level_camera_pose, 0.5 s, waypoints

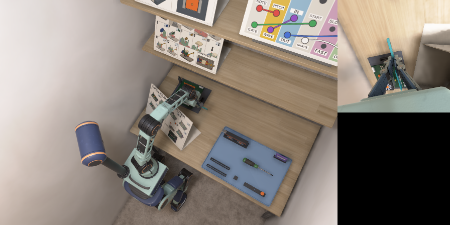R -121 1659 817, 13 98 14, -52 18 -84, 6. Base. Camera 1800, -18 89 42, 98 19 0
R470915454513598514448518416006 B500500500

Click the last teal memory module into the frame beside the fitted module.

R441921472500600501447501415000
